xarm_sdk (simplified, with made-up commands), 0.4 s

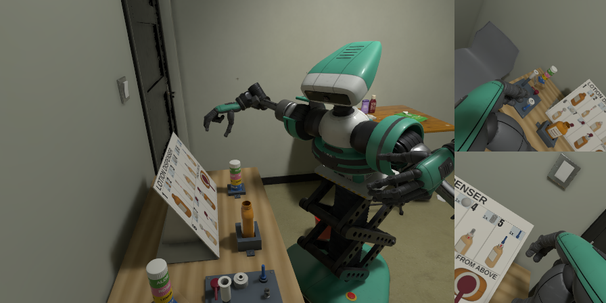R 486 -285 250, 42 -7 -91, 82 -41 41, 64, tips 15 7 125, 24 86 126, 6 86 125, -10 40 66, -21 39 60. L 397 338 306, 35 -87 -35, -88 -43 21, 96, tips 15 12 123, 21 -106 124, 4 -106 125, -13 -107 122, -28 -104 102. Base. Camera 950 651 623, -43 -80 -41, -86 50 -6
right.set_servo_cartesian([486.3, -285.3, 250.3, 155.9, -6.6, 66.3])
right.set_gripper_position(571)
right.move_thumb(15.2, 6.9, 124.6)
right.move_index(23.7, 86.4, 125.6)
right.move_middle(6.3, 86.2, 125.4)
right.move_ring(-9.7, 40.2, 65.9)
right.move_little(-21.5, 38.9, 59.6)
left.set_servo_cartesian([396.9, 338.2, 305.5, 148.2, -65.9, -34.2])
left.set_gripper_position(850)
left.move_thumb(15.0, 12.0, 123.1)
left.move_index(21.1, -105.6, 124.2)
left.move_middle(4.0, -106.2, 125.3)
left.move_ring(-12.6, -106.9, 121.5)
left.move_little(-28.1, -104.4, 102.2)
base.move(0.0, 0.0, 0.0)

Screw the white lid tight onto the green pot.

right.set_servo_cartesian([487.6, -286.2, 250.5, 155.1, -6.3, 66.9])
right.set_gripper_position(572)
right.move_thumb(15.2, 6.6, 124.6)
right.move_index(23.7, 86.1, 125.6)
right.move_middle(6.3, 86.4, 125.4)
right.move_ring(-9.8, 40.1, 66.2)
right.move_little(-20.7, 39.5, 59.7)
left.set_servo_cartesian([397.4, 338.9, 305.3, 148.2, -65.9, -34.2])
base.move(-0.1, 0.1, 0.0)
